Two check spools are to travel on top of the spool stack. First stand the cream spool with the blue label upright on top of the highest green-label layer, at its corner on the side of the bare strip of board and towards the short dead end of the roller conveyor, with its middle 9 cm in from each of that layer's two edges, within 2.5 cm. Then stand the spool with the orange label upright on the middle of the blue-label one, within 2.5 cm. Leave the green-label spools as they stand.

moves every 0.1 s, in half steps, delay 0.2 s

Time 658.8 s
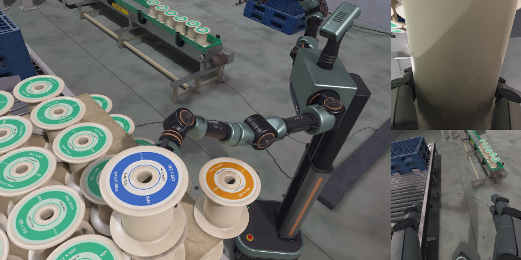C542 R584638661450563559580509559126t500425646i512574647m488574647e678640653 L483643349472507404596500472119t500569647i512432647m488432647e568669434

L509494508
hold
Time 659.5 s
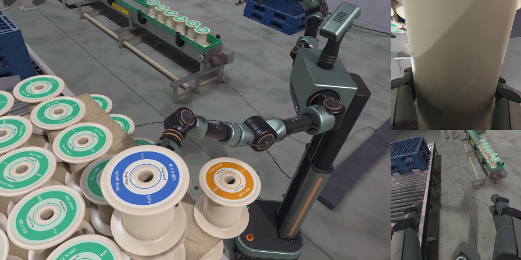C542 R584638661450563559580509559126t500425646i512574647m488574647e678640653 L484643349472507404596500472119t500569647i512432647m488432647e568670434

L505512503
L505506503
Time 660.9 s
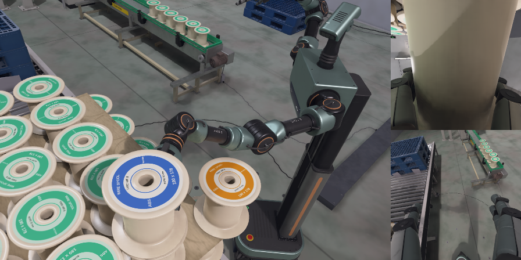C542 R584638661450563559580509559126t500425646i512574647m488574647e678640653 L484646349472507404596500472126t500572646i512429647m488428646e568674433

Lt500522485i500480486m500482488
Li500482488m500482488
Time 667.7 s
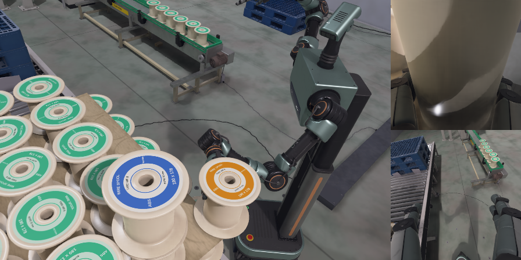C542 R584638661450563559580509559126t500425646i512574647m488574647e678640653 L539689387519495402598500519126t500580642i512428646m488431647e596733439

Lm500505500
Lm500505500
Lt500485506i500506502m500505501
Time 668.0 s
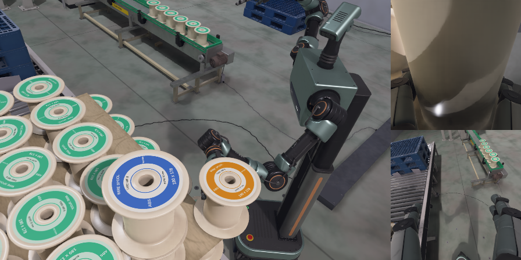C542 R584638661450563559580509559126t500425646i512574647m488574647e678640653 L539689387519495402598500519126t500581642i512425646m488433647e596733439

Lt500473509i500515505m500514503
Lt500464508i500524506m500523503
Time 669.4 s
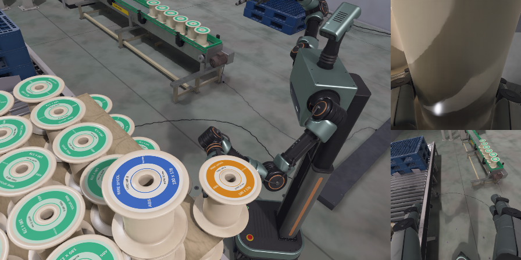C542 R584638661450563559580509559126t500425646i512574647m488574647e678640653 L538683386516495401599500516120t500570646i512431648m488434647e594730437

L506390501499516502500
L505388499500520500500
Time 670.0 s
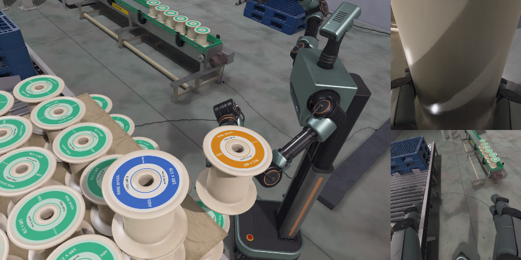C542 R584638661450563559580509559126t500425646i512574647m488574647e678640653 L539652386498495400600499498120t500570646i512431648m488435647e585719433

L507390500498526499500
L507386500498526499500
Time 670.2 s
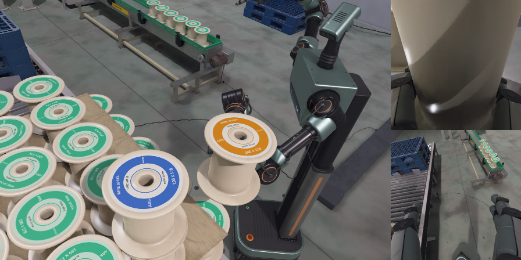C542 R584638661450563559580509559126t500425646i512574647m488574647e678640653 L539640386490495401599499490120t500571646i512431648m488435647e580712432

L507388500500526500500t500476505i500521505m500532503
L505386499500528500500
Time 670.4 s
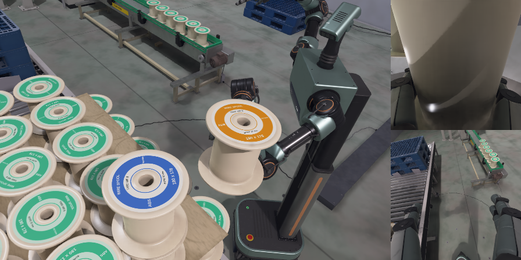C542 R584638661450563559580509559126t500425646i512574647m488574647e678640653 L539628386480495402598499480120t500571646i512431648m488435647e576705431

L502388497498528499500
L493392491498528499500
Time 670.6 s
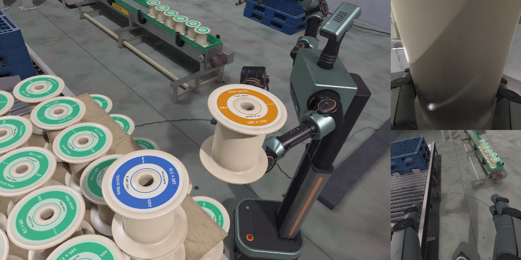C542 R584638661450563559580509559126t500425646i512574647m488574647e678640653 L539616386471496405596498471120t500571646i512432648m488435647e573695431

L472408477500528500500
L450434459500526500500
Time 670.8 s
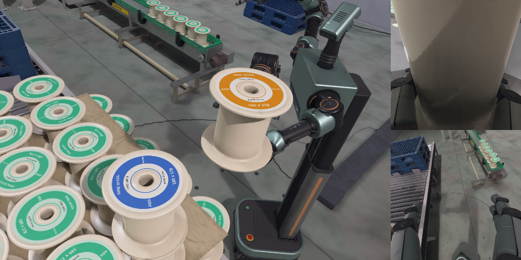C542 R584638661450563559580509559126t500425646i512574647m488574647e678640653 L538604386461496408592498461120t500571645i512432648m488436647e570685431

L430462445498526499500
L418486438497526501500
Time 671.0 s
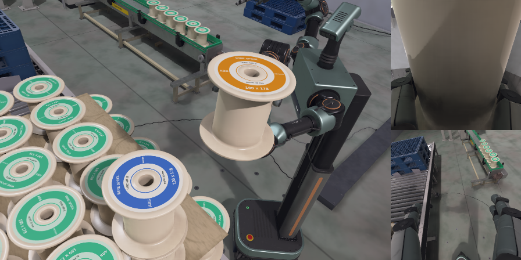C542 R584638661450563559580509559126t500425646i512574647m488574647e678640653 L535594384451496413587497451120t500572645i512433648m488436647e569675431

L416498434499524502500
L415502436499524502500
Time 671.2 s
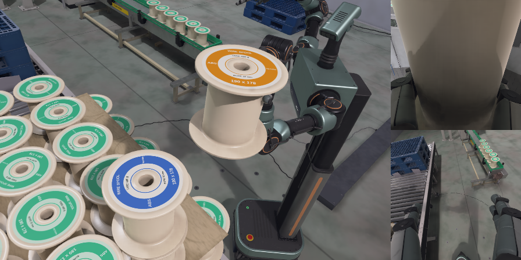C542 R584638661450563559580509559126t500425646i512574647m488574647e677640653 L527589378443496418582497443120t500572645i512433648m488436647e571670428

L415502439500524500500
L418502442500520500500
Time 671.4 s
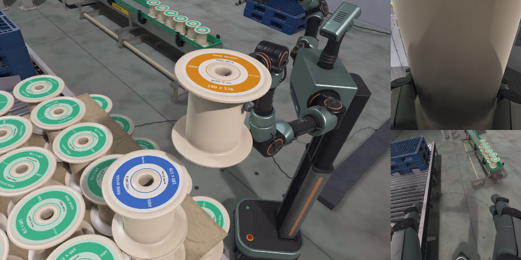C542 R584638661450563559580509559126t500425646i512574647m488574647e677640653 L514589369434496425575497434120t500572645i512433648m488436647e573666423

L425504447499518502500
L428506449499516502500
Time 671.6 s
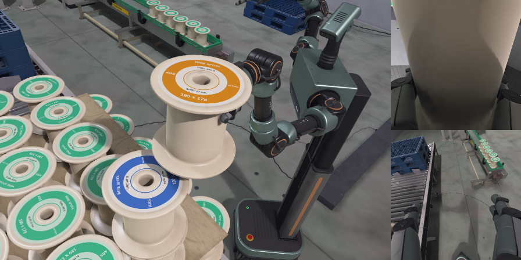C542 R584638660450563559580509559126t500425646i512574647m488574647e678640653 L507590364429496430571497429120t500572645i512433648m488436647e574664422

L439510455499512502500
L447516464499510502500t500476505
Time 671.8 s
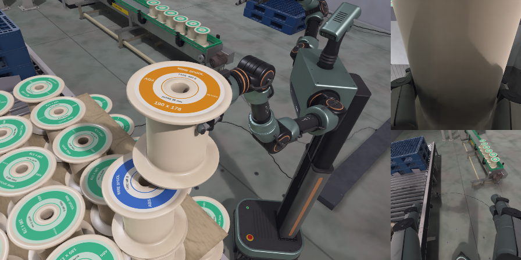C542 R584638661450563559580509559126t500425646i512574647m488574647e678640653 L497590358424496435566497425120t500572645i512433648m488436647e575659422

L465520477500506500500
L481520489498504499500
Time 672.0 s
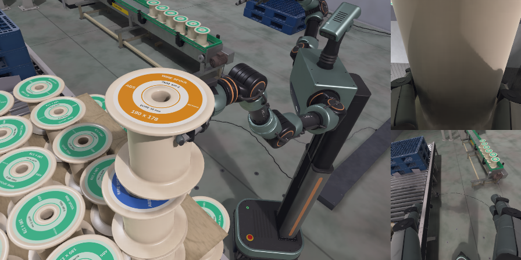C542 R584638661450563559580509559126t500425646i512574647m488574647e678640653 L490591352421496438562497421120t500572645i512433648m488436647e577653422

L492512498
hold
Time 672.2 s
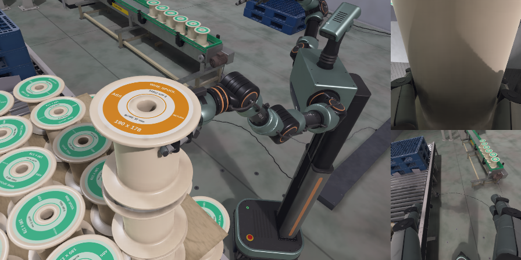C542 R584638660450563559580509559126t500425646i512574647m488574647e678640653 L485594349420496440560498420120t500572645i512433648m488436647e578649422

hold
L507496504
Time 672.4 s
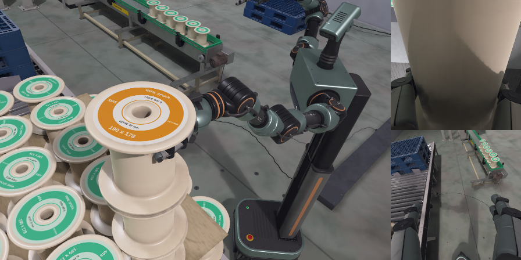C542 R584638661450563559580509559126t500425646i512574647m488574647e678640653 L483596348419496441559497419120t500572645i512433649m488436647e578649422

hold
L505498503
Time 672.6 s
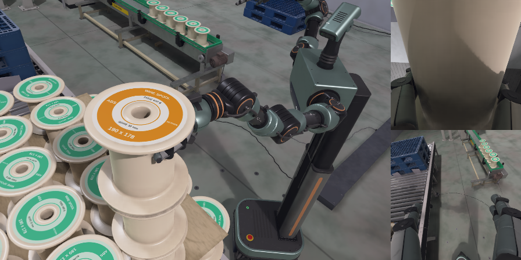C542 R584638661450563559580509559126t500425646i512574647m488574647e678640653 L483596348419495441559497419120t500572645i512433649m488436647e578649422

L505502503
L505508503
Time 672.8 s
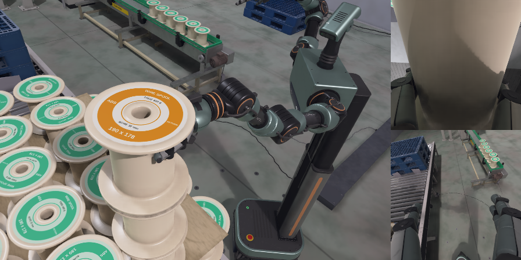C542 R584638661450563559580509559126t500425646i512574647m488574647e678640653 L483596348419496441559497419120t500572645i512433649m488436647e578649422

L505510503
L505510503
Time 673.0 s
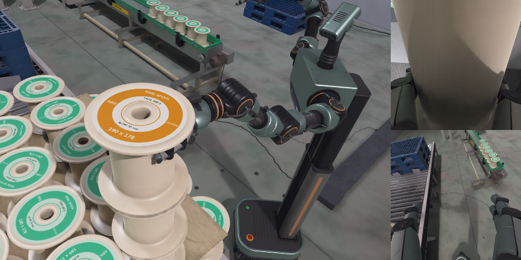C542 R584638661450563559580509559126t500425646i512574647m488574647e678640653 L483597348419496441559497419120t500572645i512433649m488436647e578650422

L505506503t500477505m500532502
L505504503
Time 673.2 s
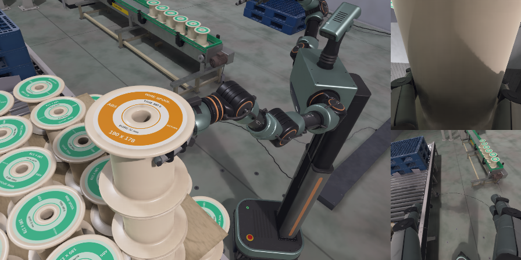C542 R584638661450563559580509559126t500425646i512574647m488574647e678640653 L483599348419496441559497419120t500572645i512433649m488436647e577654421

hold
hold
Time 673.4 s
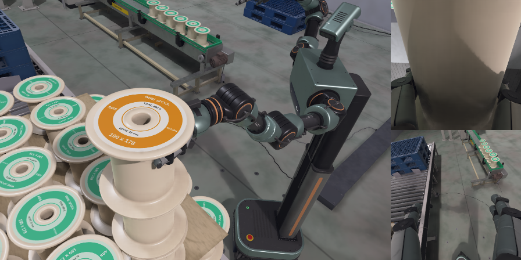C542 R584638661450563559580509559126t500425646i512574647m488574647e678640653 L483600348419495441559497419120t500572645i512433649m488437647e577654421

hold
hold
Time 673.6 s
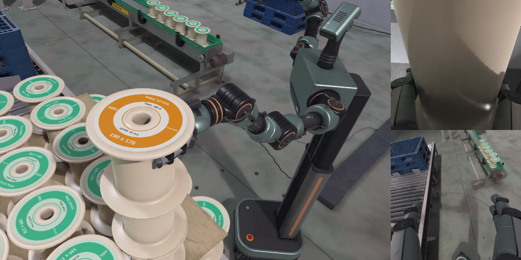C542 R584638661450563559580509559126t500425646i512574647m488574647e678640653 L483600349419495441559496419120t500572644i512434649m488437647e577655421

L504500500t500486504i500511503m500519503
Lt500498501i500502501m500503501
Lt500501500i500499500m500499500
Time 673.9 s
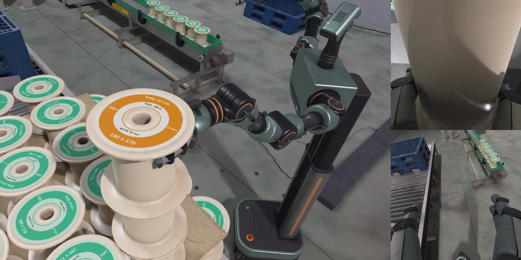C542 R584638661450563559580509559126t500425646i512574647m488574647e678640653 L483600349419496441559496419120t500572644i512434649m488437647e577655421

Lt500502500i500498500m500498500
Lt500502500i500497499m500497500
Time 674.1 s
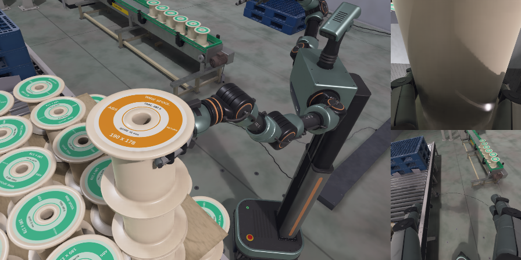C542 R584638661450563559580509559126t500425646i512574647m488574647e678640653 L483600349419496441559496419123t500574644i512432648m488436647e577655421

Lt500503499i500494497m500492499
Lt500509495i500482489m500480492
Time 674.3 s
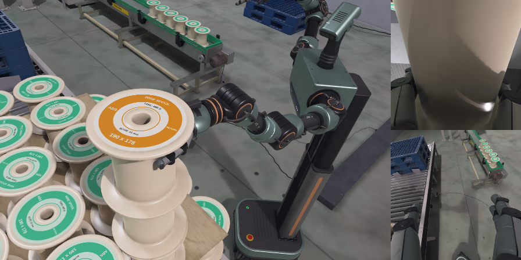C542 R584638661450563559580509559126t500425646i512574647m488574647e678640653 L483600349419496441559496419126t500576643i512430648m488434647e577655421

Lt500513493i500480488
Lt500509495i500488493
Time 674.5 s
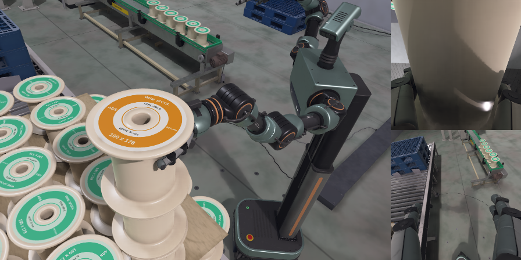C542 R584638661450563559580509559126t500425646i512574647m488574647e678640653 L483600349419496441559496419126t500578643i512427647m488429647e577655421

Li500497498
Lm500498498
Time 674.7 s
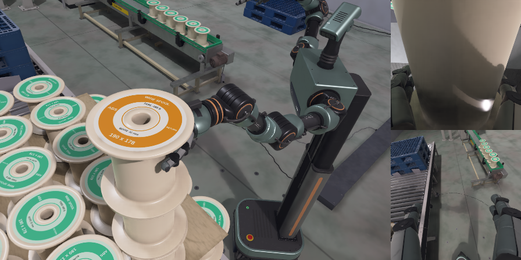C542 R584638661450563559580509559126t500425646i512574647m488574647e678640653 L483600349419496441559497419126t500586638i512413639m488416641e577655420

L504498500
hold
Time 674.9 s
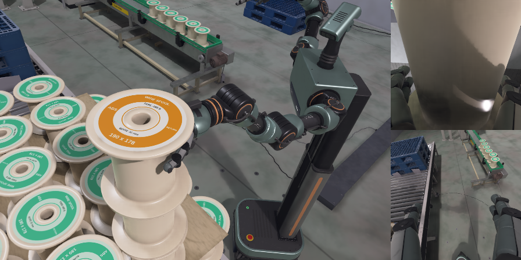C542 R584638661450563559580509559126t500425646i512574647m488574647e678640653 L483600349419496441559497419126t500588637i512412638m488414640e577655420

L504498500
L506498501502500501500
L510498506503500502500
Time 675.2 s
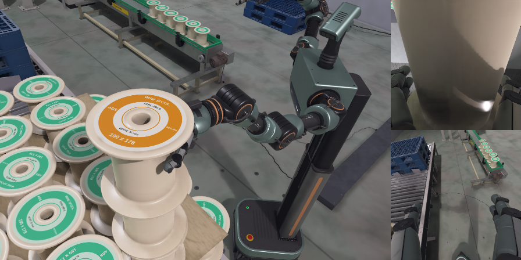C542 R584638661450563559580509559126t500425646i512574647m488574647e678640653 L483600349419496441559497419126t500588637i512413638m488413639e577655420

L516498509503500502500
L521498515503502502500
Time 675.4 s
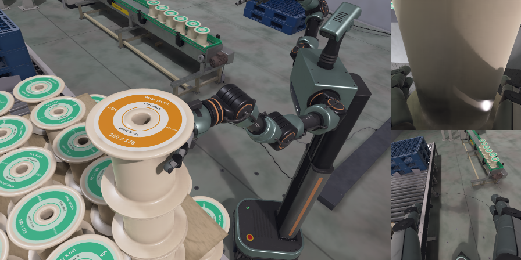C542 R584638661450563559580509559126t500425646i512574647m488574647e678640653 L484600349419496441559497419126t500588637i512413638m488413638e577656420

L530498520
L544498528
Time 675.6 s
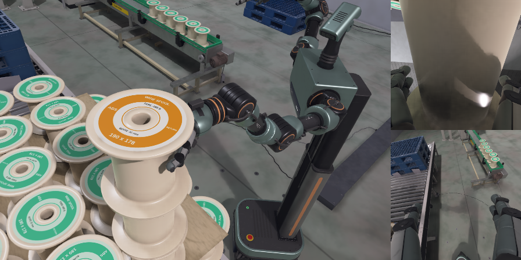C542 R584638661450563559580509559126t500425646i512574647m488574647e678640653 L485600350419496441559499419126t500588637i512413638m488413638e577658420

L555498537
L568496547
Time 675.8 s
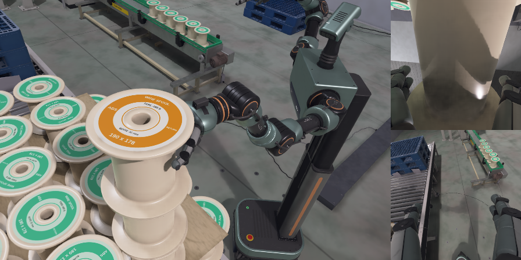C542 R584638661450563559580509559126t500425646i512574647m488574647e678640653 L488600352419496442558500419126t500588637i512413638m488413638e577662419

L577496555
L577498555500500500500
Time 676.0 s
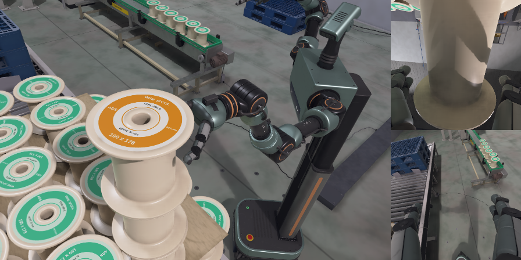C542 R584638661450563559580509559126t500425646i512574647m488574647e678640653 L493600356419496442558500419126t500588637i512413638m488413638e578668416

L574498552
L565498547
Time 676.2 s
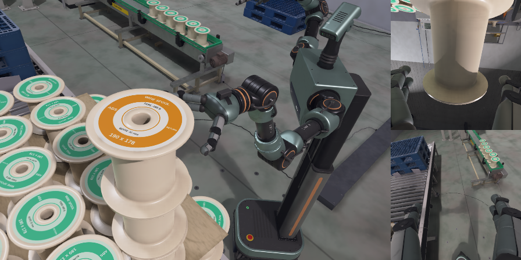C542 R584638661450563559580509559126t500425646i512574647m488574647e678640653 L501600362419496442558500419126t500588637i512413638m488413638e581673413

L552498538
L535498523
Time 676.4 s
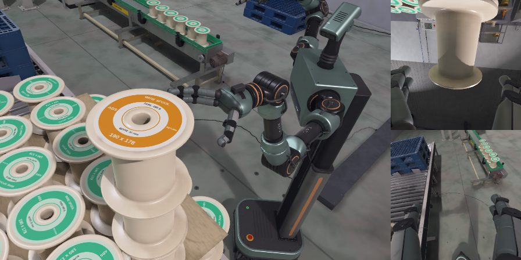C542 R584638661450563559580509559126t500425646i512574647m488574647e678640653 L509600367419495441559500419126t500588637i512413638m488413638e584677410

L522498513
L512500507
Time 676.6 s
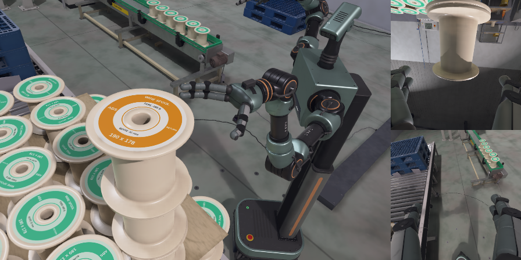C542 R584638661450563559580509559126t500425646i512574647m488574647e678640653 L515600372419495441559500419126t500588637i512413638m488413638e586678408

hold
L503498499
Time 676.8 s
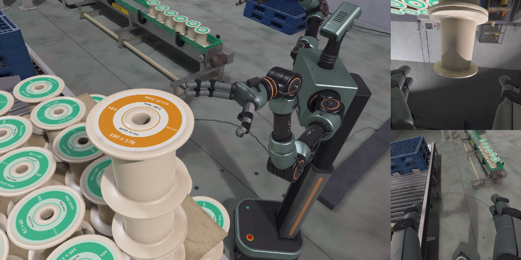C542 R584638661450563559580509559126t500425646i512574647m488574647e678640653 L518600373419496442559500419126t500588637i512413638m488413638e587679407

hold
hold
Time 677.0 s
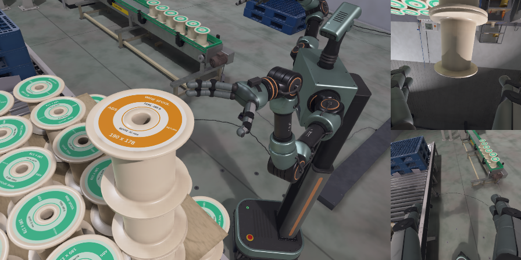C542 R584638661450563559580509559126t500425646i512574647m488574647e678640653 L518601374419496441559500419126t500588637i512413638m488413638e588679406

hold
L504496500
L506496501
hold
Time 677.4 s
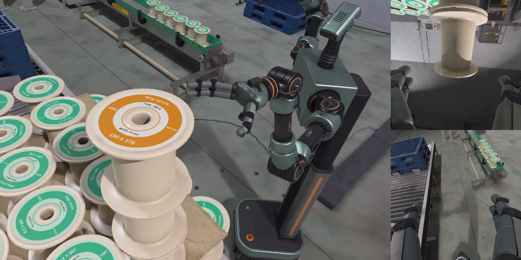C542 R584638661450563559580509559126t500425646i512574647m488574647e678640653 L518600374419496442558500419126t500588637i512413638m488413638e588679406

hold
hold
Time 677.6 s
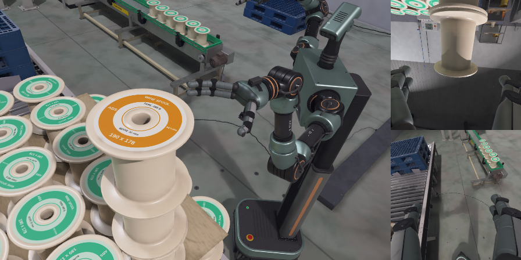C542 R584638661450563559580509559126t500425646i512574647m488574647e678640653 L518600374419496442558500419126t500588637i512413638m488413638e588679406

hold
hold
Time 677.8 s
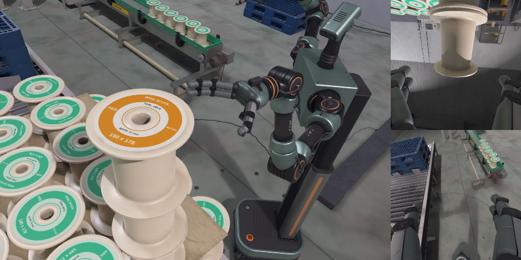C542 R584638661450563559580509559126t500425646i512574647m488574647e678640653 L518600374419496442558500419126t500588637i512413638m488413638e588679406

hold
hold
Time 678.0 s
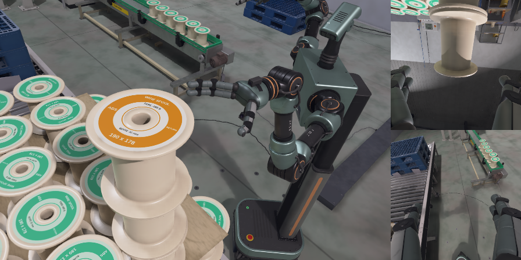C542 R584638661450563559580509559126t500425646i512574647m488574647e678640653 L518600374419496442558500419126t500588637i512413638m488413638e588679406

hold
hold
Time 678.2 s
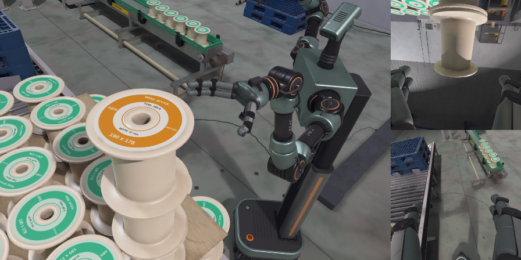C542 R584638661450563559580509559126t500425646i512574647m488574647e678640653 L518600374419496442559500419126t500588637i512413638m488413638e588679406

hold
